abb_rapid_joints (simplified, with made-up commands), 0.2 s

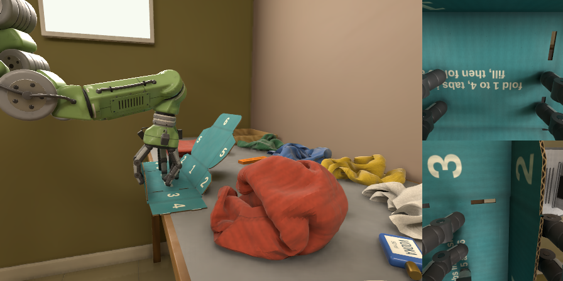R joints -17 3 44 54 125 146 -41, 476 -65 30, -19 0 -98, -98 -1 19, 55, tips 18 -35 146, 18 36 147, -18 37 146, -18 -35 146. L joints -18 12 25 66 47 -130 -26, 528 51 17, 0 0 -100, 1 100 0, 93, tips 19 55 147, 18 -54 146, -18 -57 146, -18 55 147. Torso joints 771. Base. Camera 428 -740 241, 30 94 -16, 95 -30 0
T_ROB_R: MoveAbsJ [-16.7,3.0,44.4,54.0,124.9,145.6,-41.5], v10, fine, tool0;
T_ROB_R: g_MoveTo 55.1;
T_ROB_R: Set_thumb [18.4,-34.8,146.3];
T_ROB_R: Set_index [18.4,36.3,146.8];
T_ROB_R: Set_middle [-18.4,36.5,146.3];
T_ROB_R: Set_ring [-18.4,-34.7,146.2];
T_ROB_L: MoveAbsJ [-18.0,12.1,25.3,66.1,47.1,-129.9,-25.7], v10, fine, tool0;
T_ROB_L: g_MoveTo 93.5;
T_ROB_L: Set_thumb [18.6,55.2,146.9];
T_ROB_L: Set_index [18.4,-54.3,146.3];
T_ROB_L: Set_middle [-18.4,-56.7,146.4];
T_ROB_L: Set_ring [-18.4,55.3,146.6];
Set_torso [771.2];
Set_base [0.0,0.0,0.0];

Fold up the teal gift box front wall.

T_ROB_R: MoveAbsJ [-16.4,4.8,41.2,53.0,126.9,143.7,-40.3], v80, fine, tool0;
T_ROB_R: g_MoveTo 52.6;
T_ROB_R: Set_thumb [18.4,-35.0,146.3];
T_ROB_R: Set_index [18.4,33.9,147.3];
T_ROB_R: Set_middle [-18.4,34.4,146.3];
T_ROB_R: Set_ring [-18.4,-34.9,146.2];
T_ROB_L: MoveAbsJ [-18.0,12.0,23.8,66.0,45.4,-127.6,-27.1], v50, fine, tool0;
T_ROB_L: g_MoveTo 99.9;
T_ROB_L: Set_thumb [18.4,57.1,147.3];
T_ROB_L: Set_index [18.4,-58.3,147.2];
T_ROB_L: Set_middle [-18.4,-53.8,146.4];
T_ROB_L: Set_ring [-18.4,55.0,146.5];
Set_torso [770.2];
